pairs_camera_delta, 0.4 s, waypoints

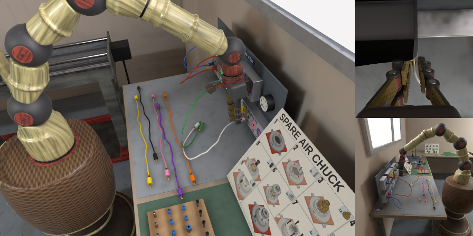R 218 -1 950, 21 71 67, 22 63 -74, 13. Base. Camera 1506, -9 -74 -66

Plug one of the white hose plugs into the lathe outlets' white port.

position x=+10 y=-4 z=-1 rotation rx=+0.2 ry=+0.3 rz=-0.3 grip=-13 | base forward=+0 left=+0 turn_left=+0.0
